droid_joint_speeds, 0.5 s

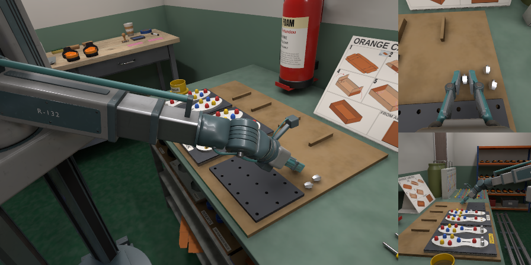R joints -24 73 66 66 37 -36 126, 665 363 43, 44 58 -68, 81 -59 2, 18. Torso joints 706. Base. Camera 740 -208 525, -46 70 -54, 87 47 -12

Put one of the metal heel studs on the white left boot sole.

[0.00, 0.13, 0.044, 0.044, -0.36, -0.60, 0.00, 1.00, 0.000, 0.000, 0.000, 0.000]
